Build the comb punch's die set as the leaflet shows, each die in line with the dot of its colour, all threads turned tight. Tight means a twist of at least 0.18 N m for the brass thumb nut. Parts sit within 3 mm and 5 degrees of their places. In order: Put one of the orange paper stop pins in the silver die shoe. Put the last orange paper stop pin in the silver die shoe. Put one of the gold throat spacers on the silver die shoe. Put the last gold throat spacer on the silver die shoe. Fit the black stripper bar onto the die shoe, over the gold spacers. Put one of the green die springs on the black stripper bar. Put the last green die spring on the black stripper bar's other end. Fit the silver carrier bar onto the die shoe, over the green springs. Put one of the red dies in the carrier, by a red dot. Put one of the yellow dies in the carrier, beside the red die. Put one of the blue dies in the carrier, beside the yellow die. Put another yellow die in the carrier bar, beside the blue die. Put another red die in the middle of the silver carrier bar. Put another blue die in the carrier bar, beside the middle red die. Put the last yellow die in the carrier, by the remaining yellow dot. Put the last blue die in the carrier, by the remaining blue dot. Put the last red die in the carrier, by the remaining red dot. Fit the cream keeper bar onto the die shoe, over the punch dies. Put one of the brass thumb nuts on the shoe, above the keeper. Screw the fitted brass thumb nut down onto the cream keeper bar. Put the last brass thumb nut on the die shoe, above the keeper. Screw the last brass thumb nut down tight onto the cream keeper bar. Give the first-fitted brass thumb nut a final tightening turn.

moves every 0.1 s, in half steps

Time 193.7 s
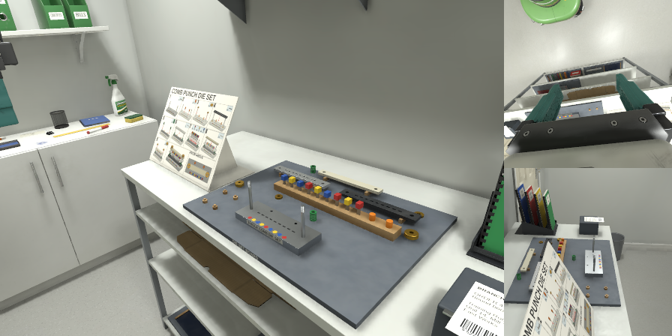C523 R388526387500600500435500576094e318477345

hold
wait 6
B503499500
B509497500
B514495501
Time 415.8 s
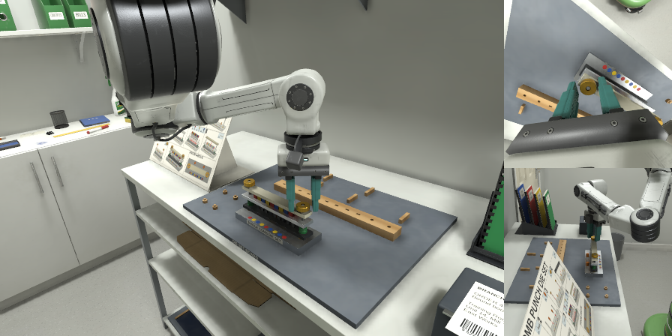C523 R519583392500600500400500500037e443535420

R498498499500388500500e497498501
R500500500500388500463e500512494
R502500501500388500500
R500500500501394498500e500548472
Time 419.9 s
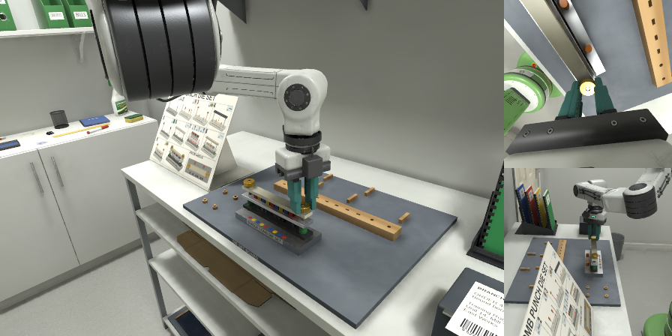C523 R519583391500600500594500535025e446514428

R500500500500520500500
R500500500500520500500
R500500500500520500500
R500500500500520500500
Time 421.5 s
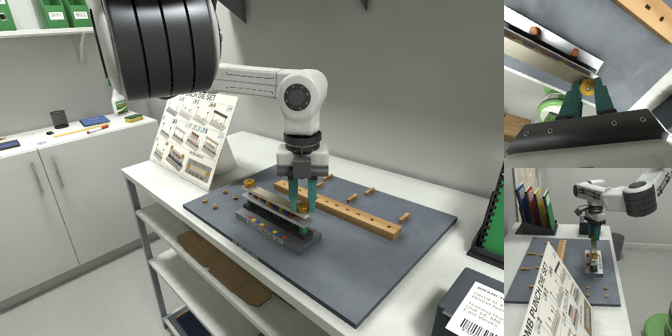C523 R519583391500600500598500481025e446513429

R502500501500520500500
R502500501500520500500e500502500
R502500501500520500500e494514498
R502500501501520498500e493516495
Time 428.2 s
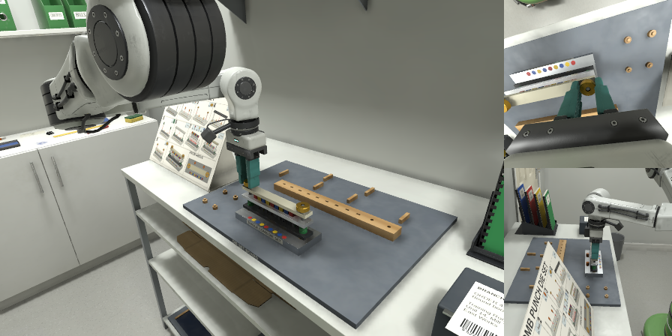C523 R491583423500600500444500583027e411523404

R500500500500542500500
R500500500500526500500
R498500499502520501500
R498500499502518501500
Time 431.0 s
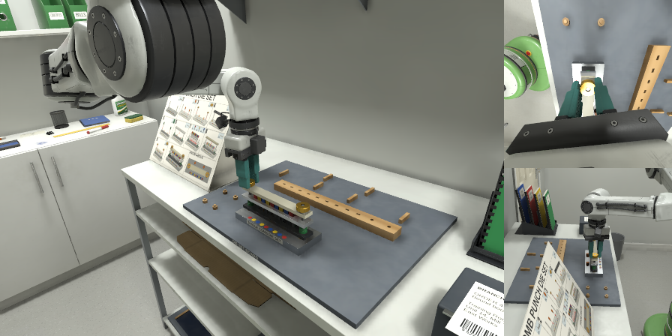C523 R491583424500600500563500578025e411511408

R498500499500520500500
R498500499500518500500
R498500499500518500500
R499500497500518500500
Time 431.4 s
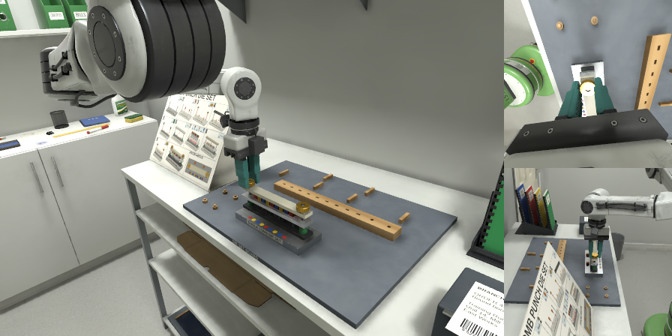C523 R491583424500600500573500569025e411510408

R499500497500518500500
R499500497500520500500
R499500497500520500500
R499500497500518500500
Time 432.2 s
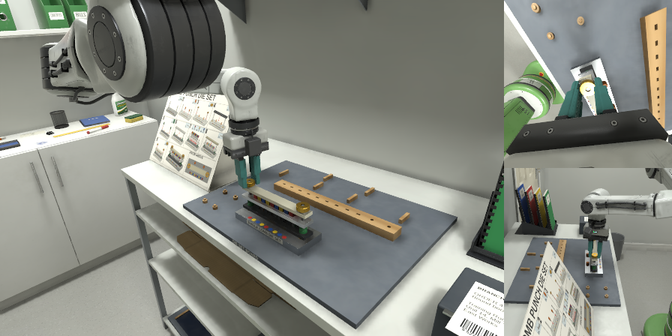C523 R491583424500600500588500548025e411509409

R499500497500532500500e503486503
R499500497500544500500
R499500497500538500500
R499500497500528500500
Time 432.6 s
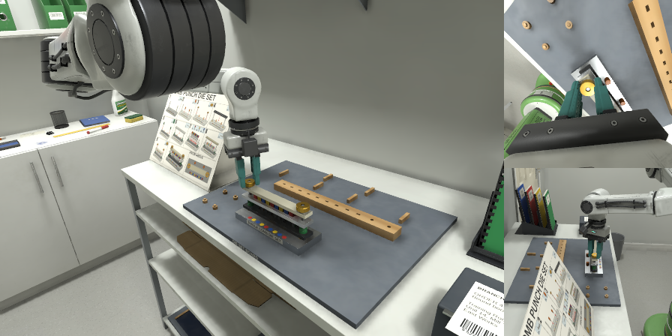C523 R491583424500600500597500525025e412506409

R499500497499522502500
R500500500500492500500
hold
hold
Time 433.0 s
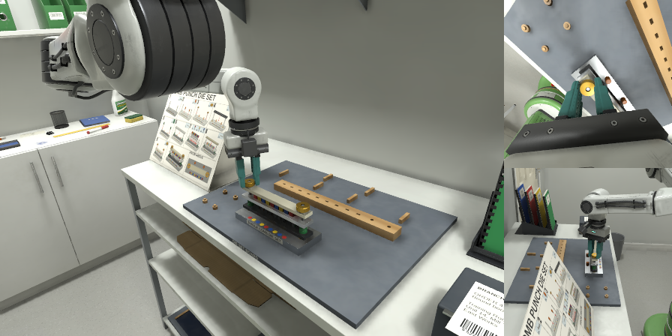C523 R491583424500600500597500523025e412506409

hold
hold
R500500500500508500500
R500500500500518500500
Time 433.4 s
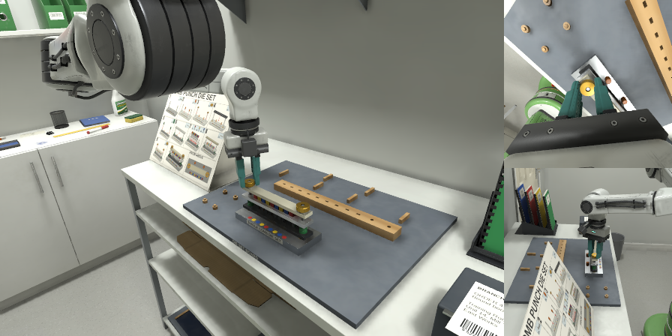C523 R491583424500600500598500520025e412506409

R500500500500524500500
R500500500500526500500
R500500500500526500500
R500500500500524500500
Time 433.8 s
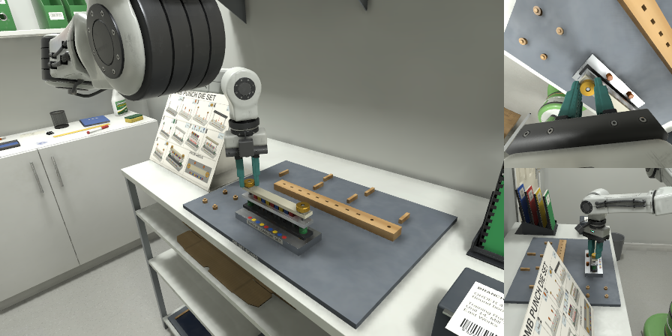C523 R491583424500600500600500503025e412505410

R500500500500516500500
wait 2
R500500500500502500521
R500496500
R500480500
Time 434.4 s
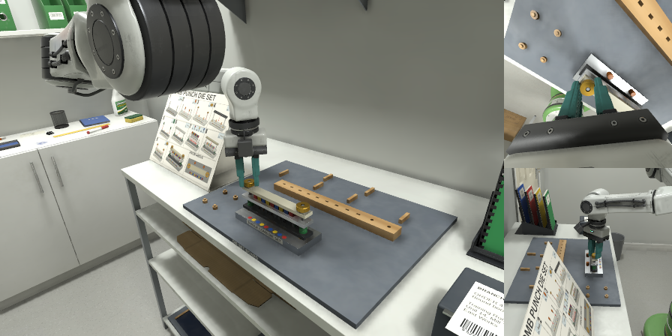C523 R491583424500600500600500499025e412505410

R500458500
R498430499
R498420499
R500414500e499438497
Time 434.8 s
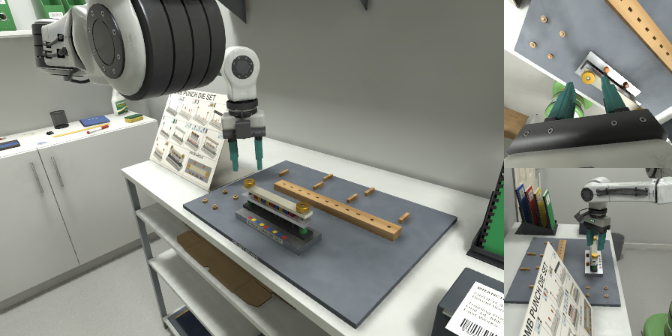C523 R491570424500600500600500498046e411497409

R500418500e498442495
R501438498
R501460498
R500478500
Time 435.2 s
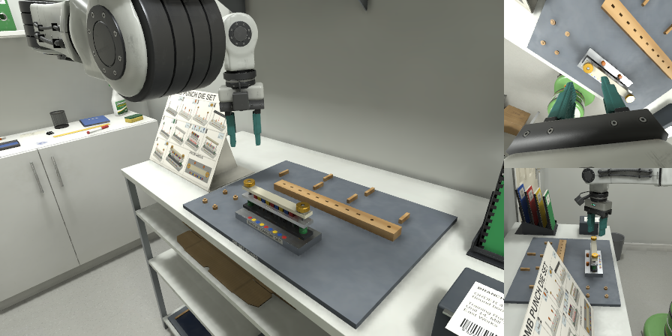C523 R491556424500600500600500498046e410488408

hold
hold
hold
hold
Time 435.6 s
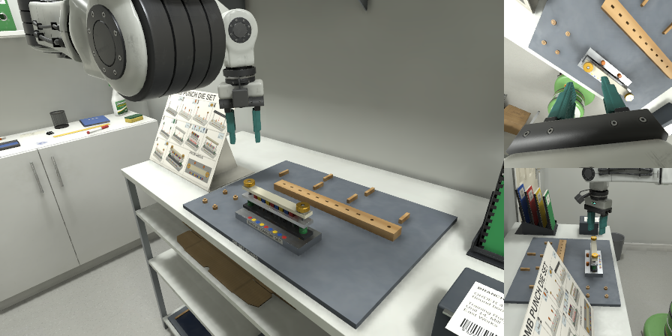C523 R491555424500600500600500498046e410488408

hold
hold
hold
hold
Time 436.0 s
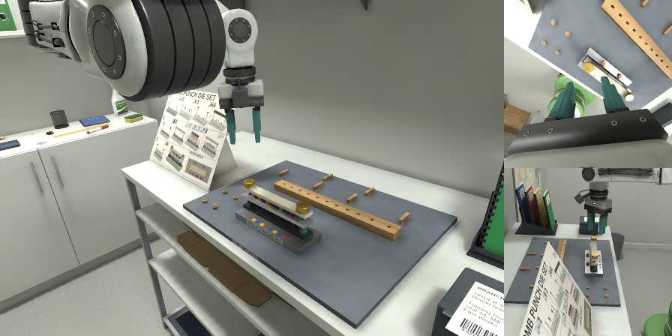C523 R491556424500600500600500498046e410488408

done
